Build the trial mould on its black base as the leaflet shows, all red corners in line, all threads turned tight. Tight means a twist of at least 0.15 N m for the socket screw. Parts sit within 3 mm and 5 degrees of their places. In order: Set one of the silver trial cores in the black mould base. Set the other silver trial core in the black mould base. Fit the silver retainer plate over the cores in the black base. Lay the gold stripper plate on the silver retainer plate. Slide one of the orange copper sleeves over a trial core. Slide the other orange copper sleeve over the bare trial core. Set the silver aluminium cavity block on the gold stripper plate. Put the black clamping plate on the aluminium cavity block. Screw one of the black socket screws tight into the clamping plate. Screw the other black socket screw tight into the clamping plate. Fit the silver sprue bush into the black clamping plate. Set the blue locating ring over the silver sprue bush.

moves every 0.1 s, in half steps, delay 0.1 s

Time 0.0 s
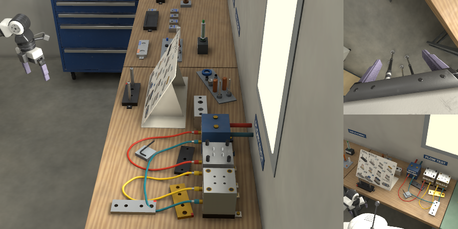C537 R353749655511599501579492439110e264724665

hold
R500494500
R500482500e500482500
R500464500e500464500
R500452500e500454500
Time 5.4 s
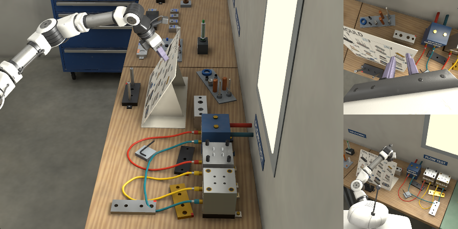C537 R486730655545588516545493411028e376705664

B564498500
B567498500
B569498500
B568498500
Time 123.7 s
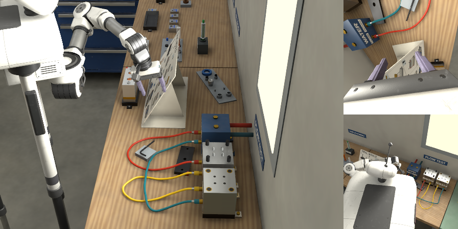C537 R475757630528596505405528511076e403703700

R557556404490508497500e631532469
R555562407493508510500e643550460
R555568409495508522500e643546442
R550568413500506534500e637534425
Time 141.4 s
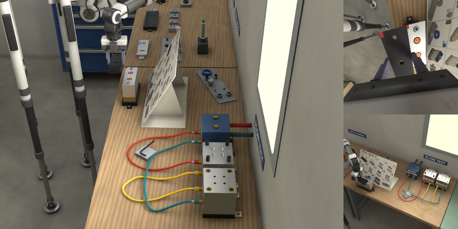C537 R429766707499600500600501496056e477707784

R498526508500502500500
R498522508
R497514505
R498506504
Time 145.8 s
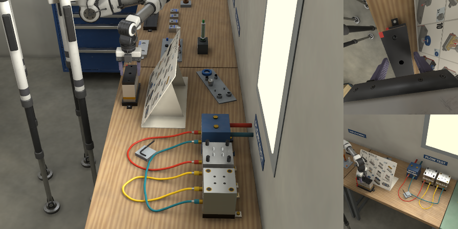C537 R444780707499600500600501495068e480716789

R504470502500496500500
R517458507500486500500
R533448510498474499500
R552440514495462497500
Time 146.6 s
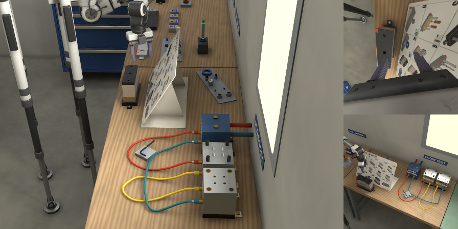C537 R461759711505600494592498538068e476706801

R580434519477434488500e488498553
R581440518475434487500
R581442518474436489500
R580444519475436491500e490502536
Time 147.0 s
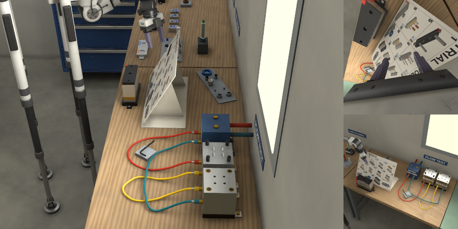C537 R478745715519597483563501577068e473704813

R585450520474434493500e498516526
R586460520476434499500
R590472522478434502500
R592488523479434505500
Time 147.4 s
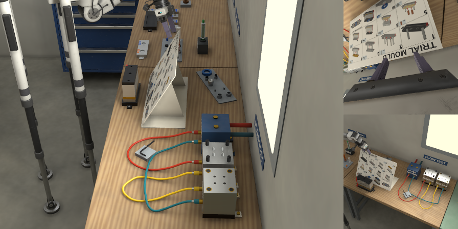C537 R496735720531593478520516597068e471704819

R591508521477434509500
R586530520478434511500
R577548520483434516500
R567562519487434520500
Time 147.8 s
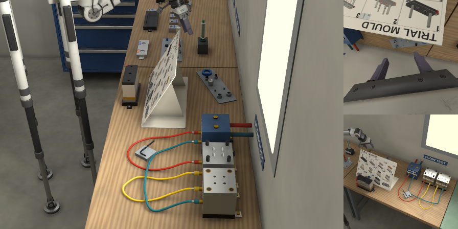C537 R514739725534592481471529591068e471705820

R557570516490436524500
R551576520492436528500
R545580521496436529500e521544473
R543584522499436531500e519542467
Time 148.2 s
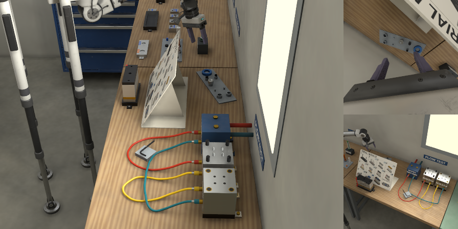C537 R526754729523597489428525565068e475711816

R536590521500436530500e519546467
R530596520502436526500e516544470
R523598517505440521500e513544471
R517594511503448515500e512548477
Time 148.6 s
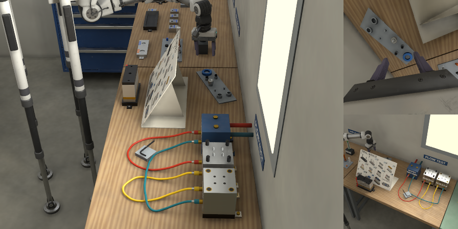C537 R533774733505600497403506524068e479721810

R510582507502456510500e507540488
R504568505502466505500e504532493
R503552504501476503500
R502534501500484500500
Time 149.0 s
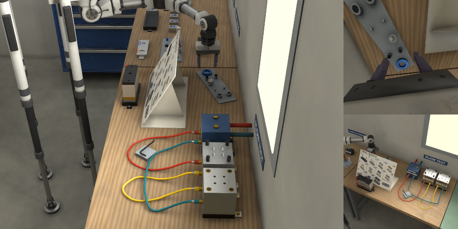C537 R535790735499600500400499495068e480730806

R500526500500488500500
R500514500
R500506500500498500500
R500502500
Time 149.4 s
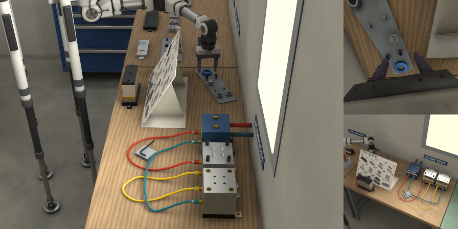C537 R535795735498600500401498487068e480732806

hold
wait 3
R500504500500500500462
R500510500
R501514503
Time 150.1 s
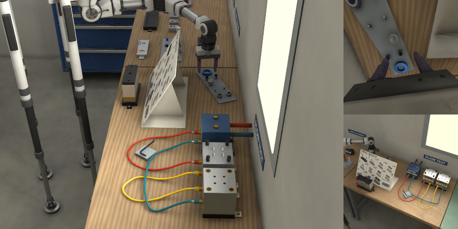C537 R535795735499600500401499487068e481733806

R501514503
R501512503
R499512502
R499512502
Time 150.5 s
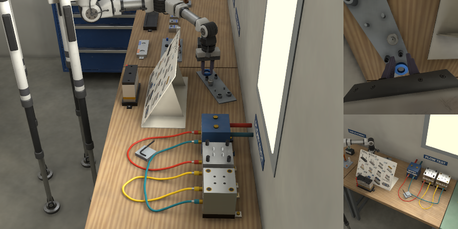C537 R535798735498600500401498487030e480734806

R501512503
R502514501
R500516500
R500518500
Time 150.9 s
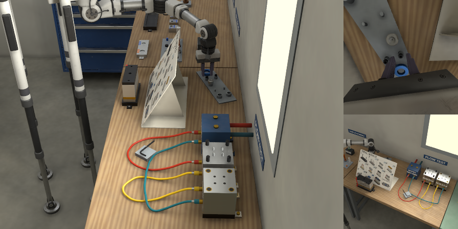C537 R535801736499600500401499487030e480735806

R500516500
R500510500
hold
hold
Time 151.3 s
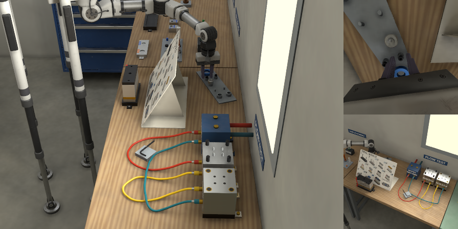C537 R535804736499600500401499487030e480737806

R500500500500500500470
hold
hold
hold
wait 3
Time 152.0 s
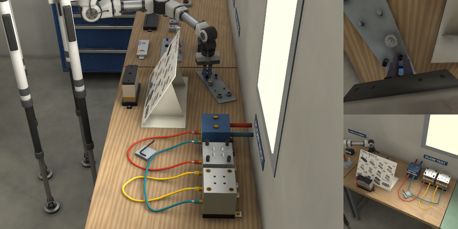C537 R535804736499600500401499487012e480737806

hold
R500498500
R500486500
R500472500
R500458500
R498446499502498501500
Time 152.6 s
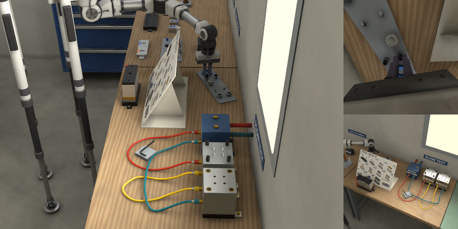C537 R535801736499600500401499487011e480735806

R496426500502490501500
R492410498500480500500
R488394498500472500500
R480386494500466500500
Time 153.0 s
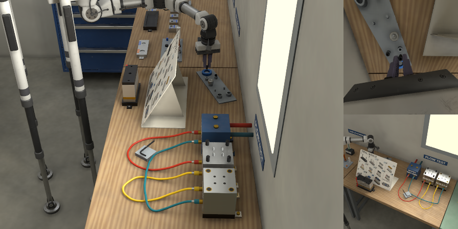C537 R534786735499600500402499480011e480728806

R471384494500462500500
R462384491500460500500
R452388488502458501500
R442394485502454501500
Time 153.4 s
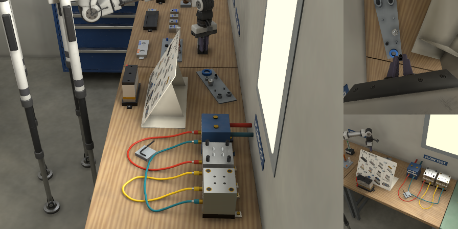C537 R529762734499600500411499455012e478715807

R431404482500452500500
R421412479500452500500
R410426478499452502500
R400444475499452502500
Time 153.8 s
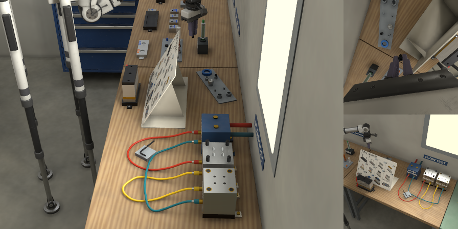C537 R515741730499600500431500427012e474702807

R391472475500452500500
R387500475500452500500e493490510
R389530480499450502500e503512511
R394552483499452502500e512530507
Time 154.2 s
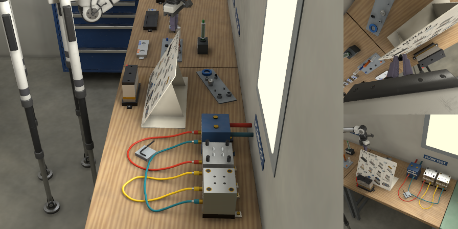C537 R492733725500600500460500408012e470694809

R396566486499454502500e514532503
R400572488499454502500e511522501
R405576491499456502500e514530494
R408578495499460502500e518538487
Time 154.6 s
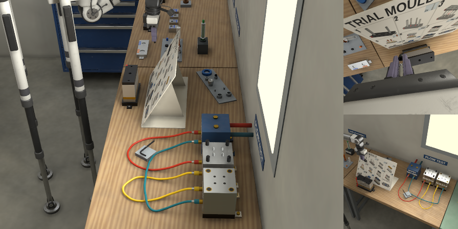C537 R471746722500600500494500400012e472699811

R415574494499464502500
R426566495499470502500
R440554498500478500500
R455542499500484500500
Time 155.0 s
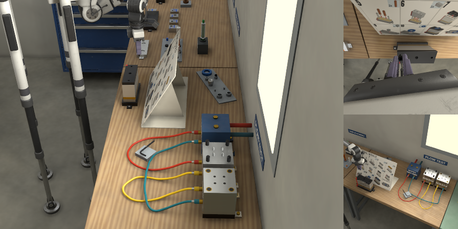C537 R453761720500600500520500402012e474703808

R469532499500488500500
R480522499500492500500
R489514499500496500500
R496508500499498502500
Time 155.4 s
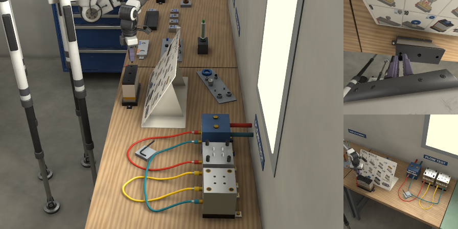C537 R445769720500600500529500404012e475703805

R497504501
hold
hold
hold
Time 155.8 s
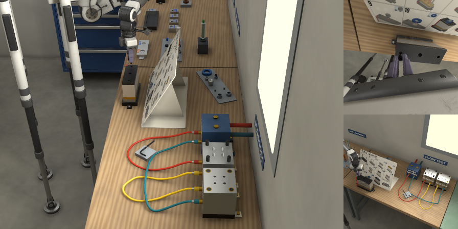C537 R444770720499600500530500405012e475704805

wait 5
R500502500
R502506501
R502508501
R500510500
R500512500501500498500
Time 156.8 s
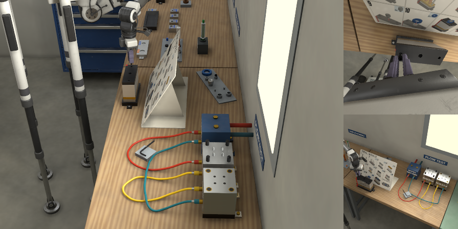C537 R445771720499600500530500405012e475704805

R500512500
R500512500
R500512500
R500512500
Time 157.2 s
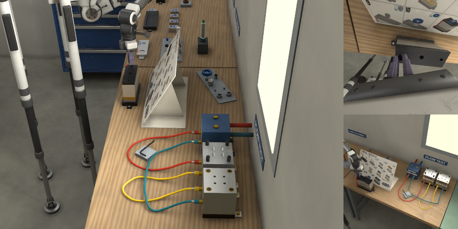C537 R445774720500600500530500405012e475704804

R500510500
R500510500
hold
hold
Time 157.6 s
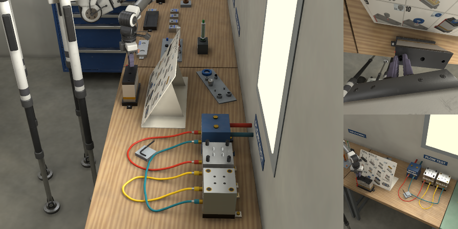C537 R445776720500600500530500405012e476705804

hold
R500500500499544502500e507526499
R500500500499590502500
R501500498500610500500
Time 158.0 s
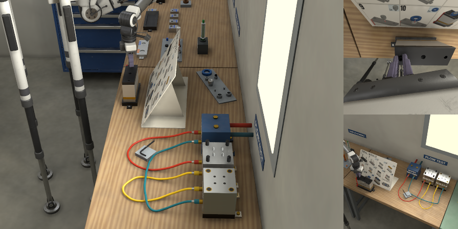C537 R445776720500600500509500400011e476707804

R501500498500610500500
R501500498500610500500
R501500498500610500500e509538496
R501500498500610500500
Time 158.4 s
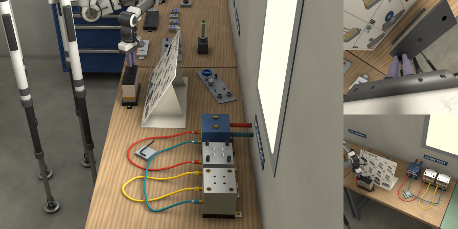C537 R445776720500600501435500424011e478714803

R501500498499610502500
R501500498499612502500
R501500498500612500500
R501500498498610499500
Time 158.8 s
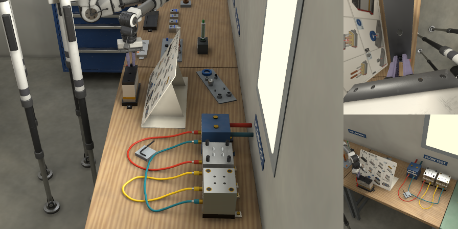C537 R445776720499600501400499495011e480721803

R501500498497610501500e504534497
R501500498500612500500
R501500498500612500500
R501500498500610500500
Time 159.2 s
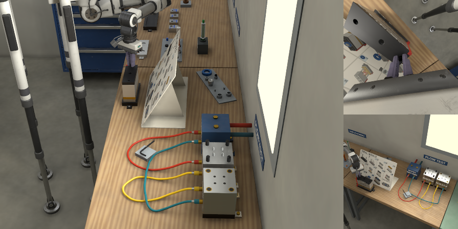C537 R445776720500600501428499569011e481727802

R501500498499610502500
R501500498499610502500e499494502
R501500498498610499500
R501500498498612499500
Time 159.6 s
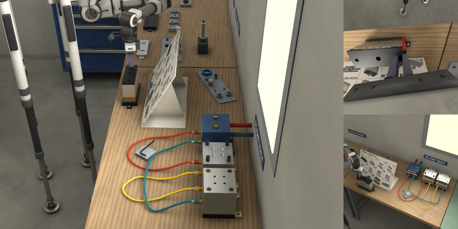C537 R445776720499600501499499600011e481730802

R501500498500612500500
R501500498500610500500e500494500
R501500498500610500500e498478504
R501500498500612500500
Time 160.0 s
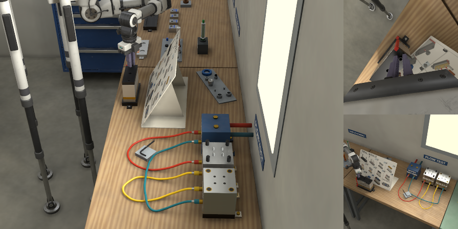C537 R445776720499600501572500570011e481730801

R501500498500612500500
R501500498497610501500
R499500497497602501500
R501500498500566500500
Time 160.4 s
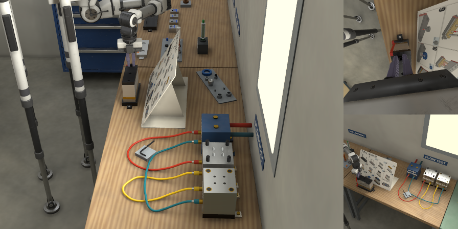C537 R445776720499600500600501496011e481732801

R501500498500526500500
hold
hold
R501500498498500499510
hold
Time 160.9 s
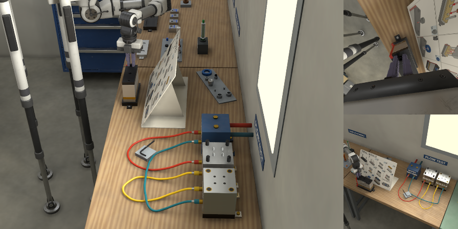C537 R445776720499600501597501476011e481733801

R501500498500498500500
hold
hold
hold
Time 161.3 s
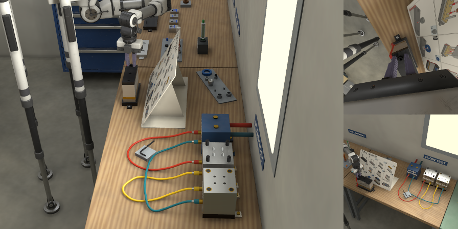C537 R445776720499600501597501476021e481733801

R500500500500492500500
R500498500500454500500
R500496500500412500500
R499496502500390500500
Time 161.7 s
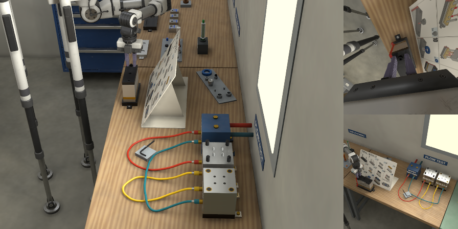C537 R445776720499600501599501489021e481732801

R499496502500386500500
R500496500500386500500e498480504
R501498498500386500500
R500500500500386500500
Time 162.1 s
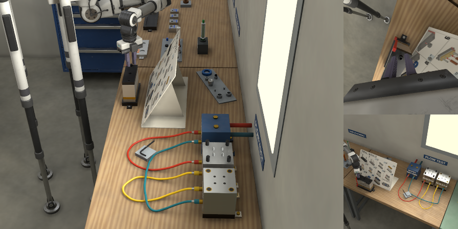C537 R445775720500600500576500565021e481727802

R500500500500386500500
R500498500500388500500
R500500500500388500500
R500500500500386500500
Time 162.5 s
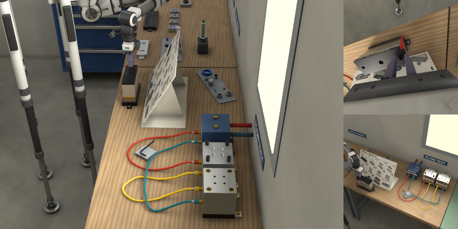C537 R445775720500600501504500600021e480721803

R498500499500386500500
R500500500500386500500
R500500500500386500500
R500500500500386500500
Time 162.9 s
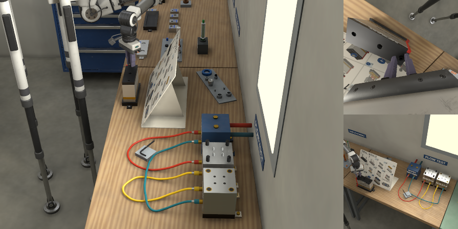C537 R445775720500600501429499571021e478713803

R500500500500386500500
R500500500500386500500e493476505
R500498500498386499500e501504503
R500500500500388500500
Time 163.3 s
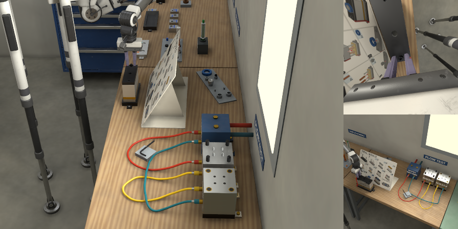C537 R445775720499600501400499495021e476706804

R500500500500388500500e500500500
R500500500500386500500e500502500
R498500499500386500500e500500500
R500500500500386500500e503506499
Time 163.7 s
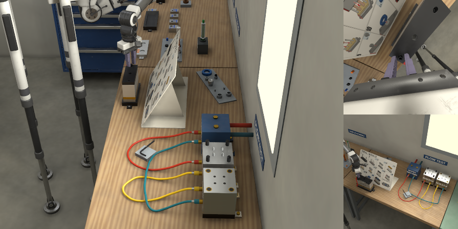C537 R445775720499600500436500423021e476707804

R500500500500386500500
R500500500500386500500e500500500
R499500502500386500500e499504497
R500500500500386500500
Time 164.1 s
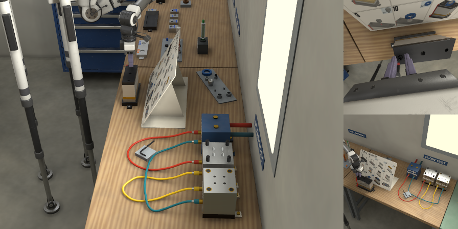C537 R445775720499600500513500401021e476706804

R500500500502394501500e490472497
R500500500500432500500
R500500500500474500500
hold
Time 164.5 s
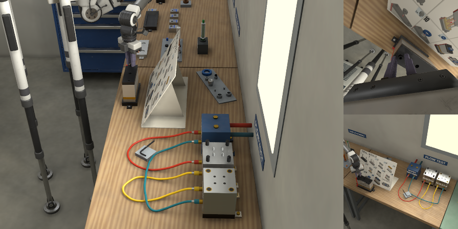C537 R445775720499600500574501433021e475703804

hold
R500500500500502500478
hold
R500500500500500500500
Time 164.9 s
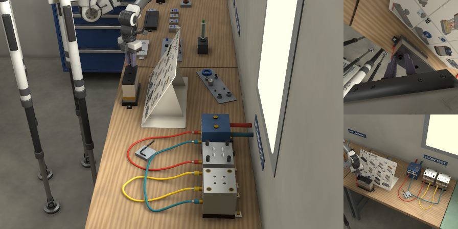C537 R445775720499600500575501434021e475703804

hold
hold
hold
hold
hold
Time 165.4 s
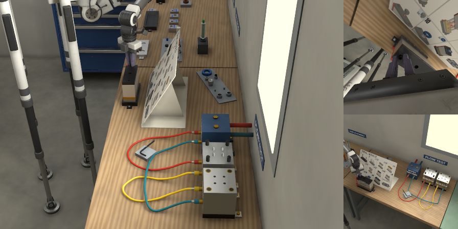C537 R445775720499600500575501434013e475703804

hold
hold
R500500500500508500500
R500500500500546500500
R500500500500588500500
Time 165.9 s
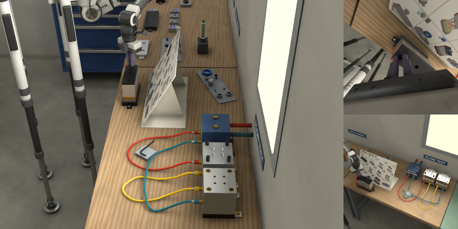C537 R445775720499600500574501432012e475703804

R500500500500608500500
R501500498500612500500e515546497
R501500498500614500500
R501500498500614500500
